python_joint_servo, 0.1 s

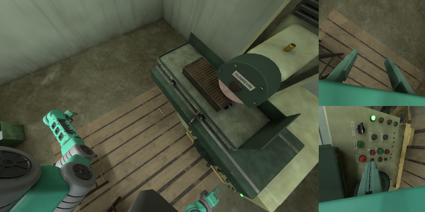R joints 42 -49 18 87 123 -15 -51, 272 -418 729, 78 -44 -45, -53 -7 -84, 0. L joints 90 -22 48 50 16 -59 16, -4 737 717, -1 42 -91, 100 1 0, 73. Torso joints 363. Base. Camera 245 34 1560, 29 22 -93, 60 -80 0
right.servo_j([0.740, -0.863, 0.312, 1.522, 2.151, -0.270, -0.894])
right.gripper.move(0.000)
left.servo_j([1.578, -0.387, 0.837, 0.870, 0.274, -1.034, 0.283])
left.gripper.move(0.073)
torso.move(0.363)
base.move(0.000, 0.000, 0.000)

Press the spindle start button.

right.servo_j([0.819, -0.827, 0.312, 1.465, 2.148, -0.392, -0.824])
